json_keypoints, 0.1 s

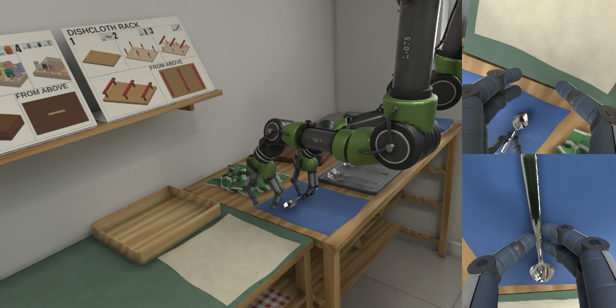R 518 -17 24, 0 20 -98, -100 0 0, 4, tips 0 -12 146, 12 10 146, -12 9 147. L 495 211 104, 0 0 -100, 94 34 0, 39, tips 0 29 145, 12 -28 147, -12 -28 147. Base. Camera -179 923 635, 70 -62 -35, -69 -71 -12
{"right": {"points": [518.0, -41.7, 141.8, 530.2, -17.4, 24.3, 505.9, -17.5, 24.3], "thumb": [0.0, -11.8, 145.6], "index": [11.5, 10.1, 146.0], "middle": [-11.5, 9.1, 146.9]}, "left": {"points": [495.0, 210.4, 223.9, 523.2, 220.8, 104.0, 467.4, 200.4, 103.8], "thumb": [0.0, 28.6, 145.4], "index": [11.5, -28.0, 146.7], "middle": [-11.5, -28.0, 146.7]}, "base": [0.0, 0.0, 0.000]}

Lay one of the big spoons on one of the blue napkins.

{"right": {"points": [518.2, -41.5, 141.8, 531.4, -17.2, 24.3, 505.0, -17.3, 24.3], "thumb": [0.0, -12.7, 144.6], "index": [11.5, 12.1, 146.0], "middle": [-11.5, 11.1, 146.9]}, "left": {"points": [495.1, 210.3, 224.0, 523.4, 220.7, 104.1, 467.4, 200.2, 103.9], "thumb": [0.0, 28.6, 145.3], "index": [11.5, -27.7, 146.2], "middle": [-11.5, -27.7, 146.2]}, "base": [0.0, 0.1, 0.000]}
